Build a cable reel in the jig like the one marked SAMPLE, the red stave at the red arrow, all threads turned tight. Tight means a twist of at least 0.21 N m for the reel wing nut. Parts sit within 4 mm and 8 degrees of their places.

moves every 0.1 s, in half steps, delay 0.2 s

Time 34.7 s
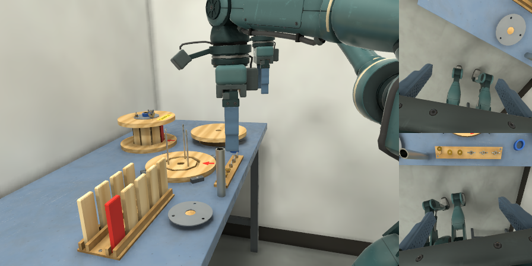C515 R548532481500600499510501600110e615481515 L512539379501600500510500599110e556496319

hold
B502498499
B507494496
B515488491
B522483487
B528477483
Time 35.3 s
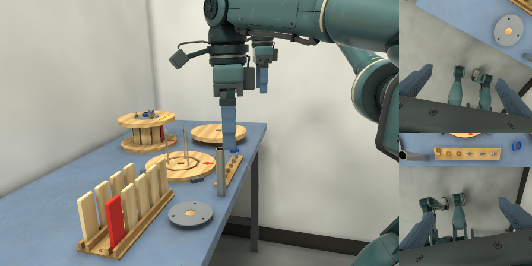C515 R546532486500600499512501599110e613481518 L508539385501600500512500599110e552496323

B533473480
B537469478
B540466476
B542465475
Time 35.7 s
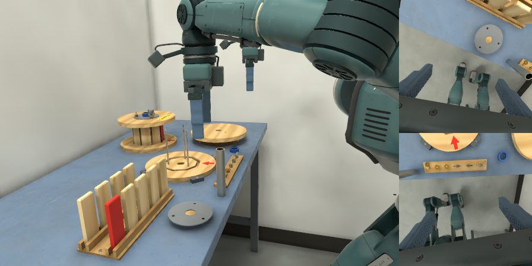C515 R539532503500600499517501599110e608481532 L495539404501600500517500598110e535496342

B543464474
B543464474
B541466475
B538468477
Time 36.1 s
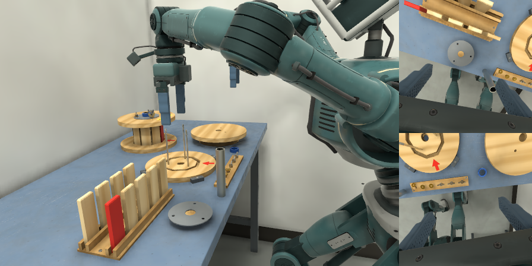C515 R530532529500600499525501597110e601481552 L479539433501600500525500597110e514496368

B534472479
B530476482
B524481486
B517486490
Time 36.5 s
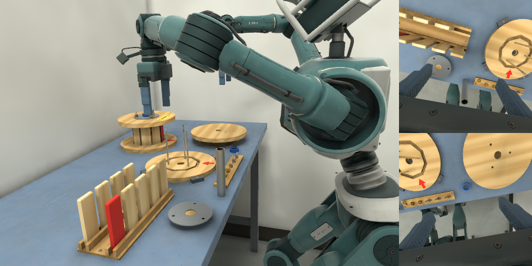C515 R525532550500600499531501595110e597481569 L467539458501600499531500595110e498496390

B509492494
hold
hold
hold
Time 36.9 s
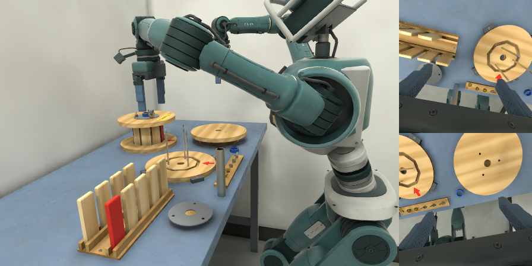C515 R523532557500600499533501594110e596481574 L464539466501600499533500594110e493496398

hold
hold
hold
hold
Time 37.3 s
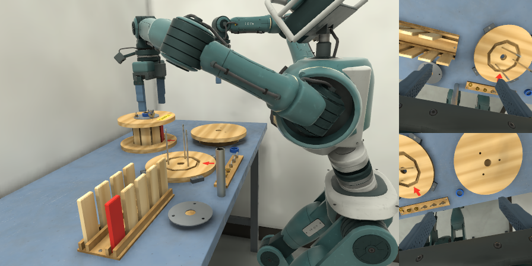C515 R523532556500600499533501594110e596481574 L464539466501600500533500594110e494496398

hold
R502498504500502500500
R505494510500504503500
R509490514500508503500
R512488519500510503500
R515484525500512506500e528502502
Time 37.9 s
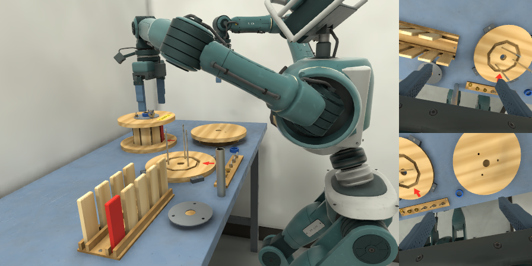C515 R525530559498600499537501593110e598481574 L464539466501600500533500594110e493496398

R519482529500516506500e535502500
R525480532499518507500e537506502
R527480536499520507500e541512506
R531480537496522507500e544516506
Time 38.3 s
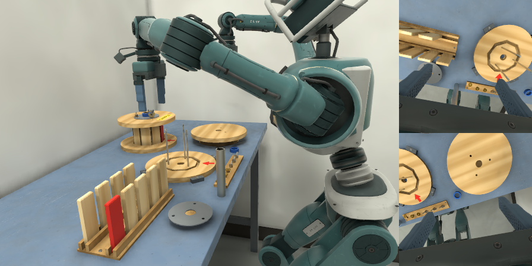C515 R529527564494600499546504589110e605482575 L464539466501600500533500594110e493496398

R535480539495524509500e547518506
R537482540495524509500e548522507
R539484540493526510500e548528507
R541488538490526510500e548532507
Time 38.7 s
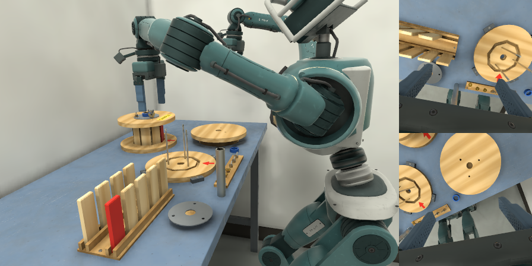C515 R537522574486599497562512577110e616487577 L464539466501600500533500594110e493496398

R542490537489526509500e546538510
R541494536488526510500e541544511
R538500533486524509500e539548512
R535504527485522508500e533550512
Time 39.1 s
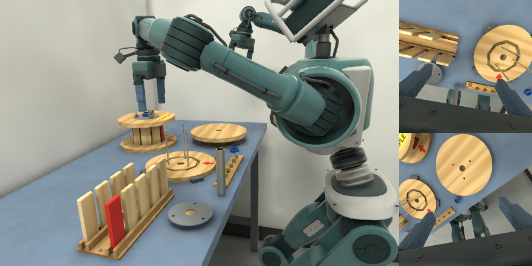C515 R545520581478597492574522564110e626496579 L464539466501600500533500594110e493496398

R532506524483520509500e529554513
R526510519483518509500e523556513
R519514515482516508500e512558517
R512514511480514506500e503558517
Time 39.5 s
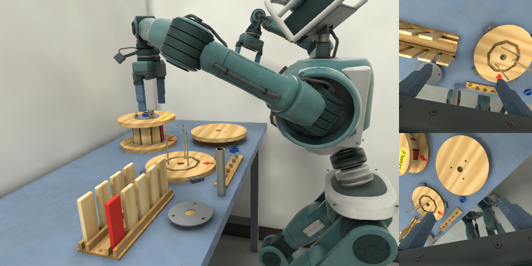C515 R552522586469594484580535548110e632508582 L464539466501600500533500594110e493496398

R506514505482510505500e495554517
R500514500483508503500e485552519
R493512496484506502500e475548521
R486508492486504500500e471542519
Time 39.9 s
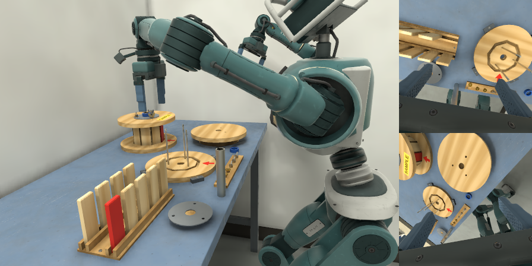C515 R553525588463589474582544536110e632520586 L464539466501600500533500594110e493496398

R481504488489502500500e464536521
R475500485489500500500e460530520
R464502480487502496500e447524519
R450510472484508488500e434518520 Le500500500
